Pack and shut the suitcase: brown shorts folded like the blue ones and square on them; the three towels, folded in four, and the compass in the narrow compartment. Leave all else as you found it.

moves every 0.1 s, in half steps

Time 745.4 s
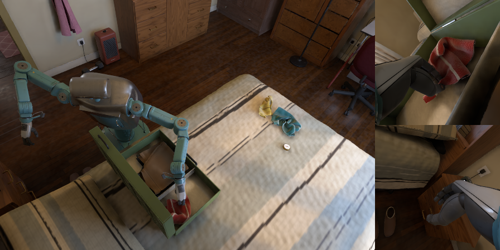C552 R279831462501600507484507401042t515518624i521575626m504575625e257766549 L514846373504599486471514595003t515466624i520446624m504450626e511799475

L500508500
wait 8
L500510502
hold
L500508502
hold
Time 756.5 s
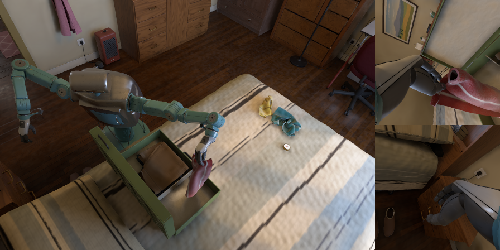C552 R279824462501600507484507401042t515518624i521575626m504575625e255762549 L536761393508589454562531572001t517465624i520446625m504450626e499754468

hold
hold
hold
hold
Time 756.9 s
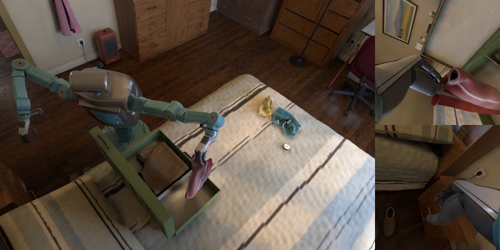C552 R279824462501600507484507401042t515518624i521575626m504575625e255762549 L536761393508589454562531572001t517465624i520446625m504450626e499754468

hold
hold
hold
hold
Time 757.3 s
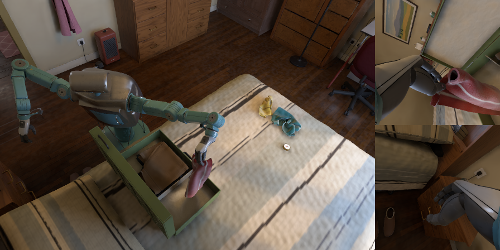C552 R279824462501600507484507401042t515518624i521575626m504575625e255762549 L536761393508589454562531572001t517465624i520446625m504450626e499754468

hold
hold
hold
hold
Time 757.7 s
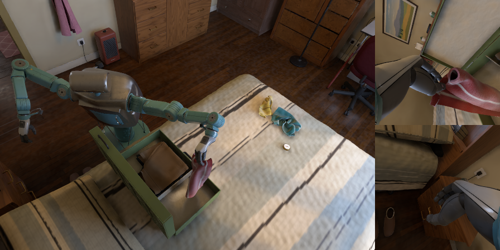C552 R279824462501600507484507401042t515518624i521575626m504575625e255762549 L536761393508589454562531572001t517465624i520446625m504450626e499754468

hold
hold
hold
hold
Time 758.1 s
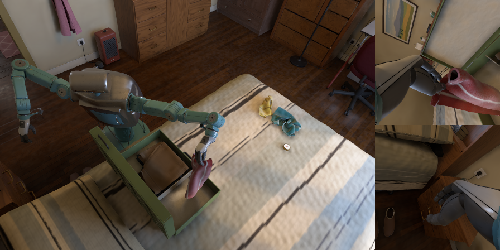C552 R279824462501600507484507401042t515518624i521575626m504575625e255762549 L536761393508589454562531572001t517465624i520446625m504450626e499754468

hold
hold
hold
hold
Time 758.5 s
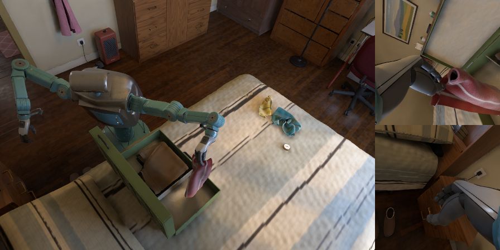C552 R279824462501600507484507401042t515518624i521575626m504575625e255762549 L536761393508589454562531572001t517465624i520446625m504450626e499754468

hold
hold
hold
hold
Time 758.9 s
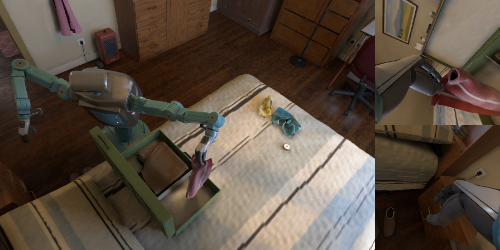C552 R279824462501600507484507401042t515518624i521575626m504575625e255762549 L536761393508589454562531572001t517465624i520446625m504450626e499754468

hold
hold
L504496506500496500500e520534497
L505490516498492502500
L509486528498488504500
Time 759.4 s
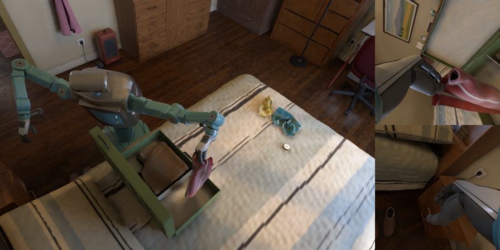C552 R279824462501600507484507401042t515518624i521575626m504575625e255762549 L537760394509589454560532574001t517465624i520446625m504450626e502761468

L510480537496486504500
L510476539494484504500
L510480537494484506500
L510480537496484506500
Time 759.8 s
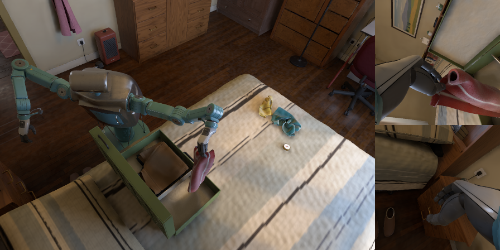C552 R279824462501600507484507401042t515518624i521575626m504575625e255762549 L539756402512587453550536579001t517465624i520446625m504450627e508770473

L510478537496484504500
L512478537496486504500
L516482535496486504500
L520490535496490502500
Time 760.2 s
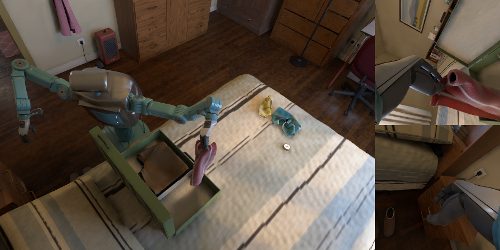C552 R279824462501600507484507401042t515518624i521575626m504575625e255762549 L542752410515586451540540583001t516465624i520446625m504450627e511773478

L524498535498494500500
L526502535500496500500
L526502533500496500500
L526500533500496498500
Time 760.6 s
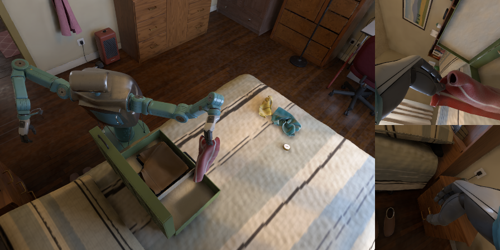C552 R279824462501600507484507401042t515518624i521575626m504575625e255762549 L547751417517586451536541584001t516465624i520446625m504450627e512773482

L526500535500496498500
L526500535500496498500
L526502535500496498500
L526500533500496498500
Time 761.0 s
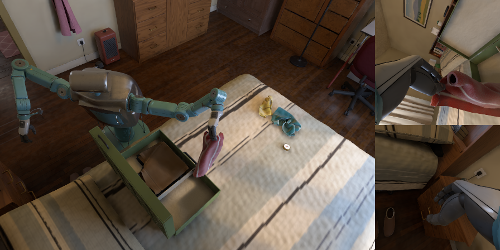C552 R279824462501600507484507401042t515518624i521575626m504575625e255762549 L552752424519585451535540585001t516465624i520446625m504450627e513772484

L526502533500496498500
L523508527
L519518519502500496500
L514528507506504492500
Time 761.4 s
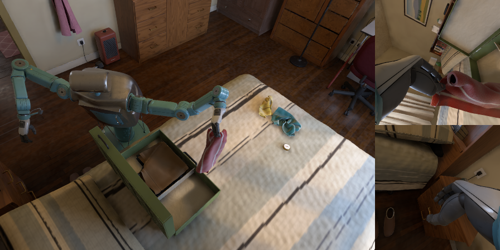C552 R279824462501600507484507401042t515518624i521575626m504575625e255762549 L558753430521585452534540585001t516465624i520446625m504450627e513772485

L508538498508506490500
L508542494510506491500
L508542494510508491500
L506542494508508492500
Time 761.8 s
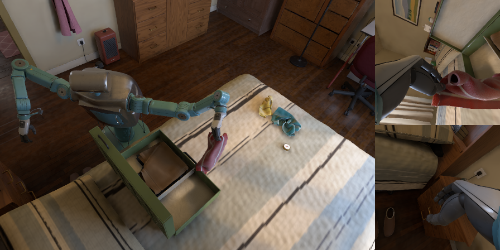C552 R279824462501600507484507401042t515518624i521575626m504575625e255762549 L560761430525586456540532586001t516465624i520447625m504450627e514775487

L506542494508508492500
L506536496506506492500
L504526496504506494500
hold
